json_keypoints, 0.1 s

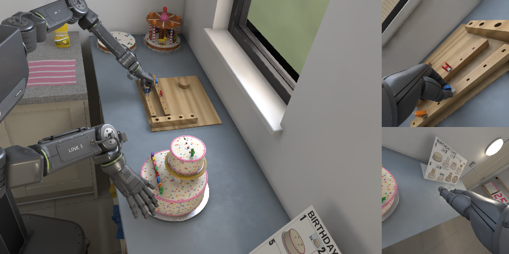R 545 -178 1131, 0 0 -100, 90 -43 0, 26, tips 58 74 72, 27 109 92, 5 116 97, -17 109 93, -38 93 80. L 422 575 934, 0 0 -100, -91 -41 0, 0, tips 13 -32 105, 13 -48 106, 5 -37 57, -8 -34 51, -17 -33 46. Base. Camera 678 -719 1909, -1 75 -67, 98 12 12
{"right": {"points": [545.5, -177.9, 1250.7, 524.4, -168.4, 1130.7, 566.2, -188.1, 1130.7], "thumb": [57.6, 73.7, 72.4], "index": [26.9, 108.7, 92.0], "middle": [4.6, 116.4, 96.9], "ring": [-17.1, 109.4, 92.9], "little": [-38.5, 92.8, 80.5]}, "left": {"points": [422.0, 575.6, 1053.8, 413.2, 571.1, 933.8, 431.4, 579.2, 933.8], "thumb": [12.7, -31.8, 105.2], "index": [13.2, -48.0, 106.3], "middle": [5.1, -36.6, 56.8], "ring": [-8.3, -33.7, 51.0], "little": [-17.5, -33.3, 46.4]}, "base": [0.0, 0.0, 0.000]}

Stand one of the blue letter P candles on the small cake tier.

{"right": {"points": [545.4, -177.9, 1250.8, 524.3, -168.3, 1130.8, 566.2, -188.1, 1130.8], "index": [26.8, 108.7, 92.1], "middle": [4.4, 115.6, 97.6], "ring": [-17.0, 109.4, 93.1], "little": [-38.5, 92.3, 80.5]}, "left": {"points": [422.0, 575.7, 1058.1, 413.1, 571.2, 938.1, 431.4, 579.4, 938.1], "thumb": [13.6, -40.0, 102.8], "index": [14.3, -40.0, 103.9], "middle": [5.1, -37.6, 55.2], "ring": [-8.3, -34.8, 49.4], "little": [-17.3, -33.7, 46.0]}, "base": [0.0, -0.1, 0.000]}
